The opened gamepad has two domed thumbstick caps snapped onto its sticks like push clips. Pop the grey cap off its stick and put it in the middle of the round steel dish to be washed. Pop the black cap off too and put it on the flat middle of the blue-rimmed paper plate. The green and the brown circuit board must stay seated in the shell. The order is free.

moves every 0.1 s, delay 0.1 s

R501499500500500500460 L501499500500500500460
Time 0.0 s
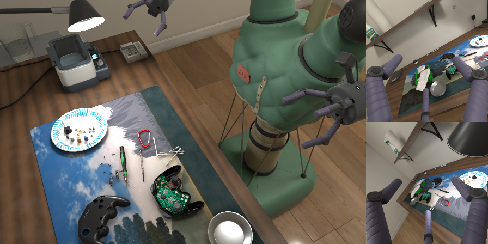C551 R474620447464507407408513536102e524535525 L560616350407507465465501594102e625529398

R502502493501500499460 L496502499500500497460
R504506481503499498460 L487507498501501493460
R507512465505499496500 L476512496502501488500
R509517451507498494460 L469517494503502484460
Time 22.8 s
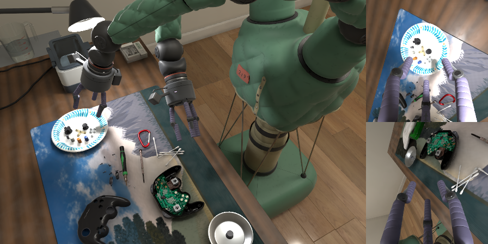C551 R507670384524557421406535497051e500557470 L433666409462592492513514598071e534570404

hold
hold
hold
hold
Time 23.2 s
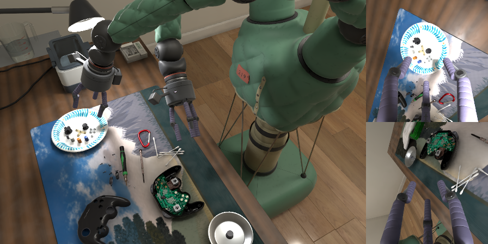C551 R507670384524557421406535497051e500557470 L434666409462592492513513598071e534569404

hold
hold
hold
hold
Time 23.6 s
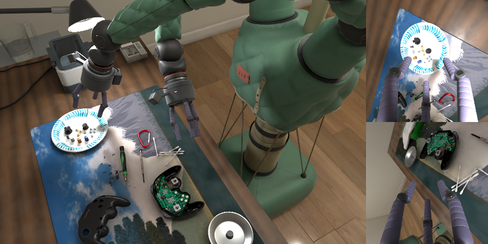C551 R507670384524557421406535497051e500557470 L434666409462592492513513598071e534569404

done
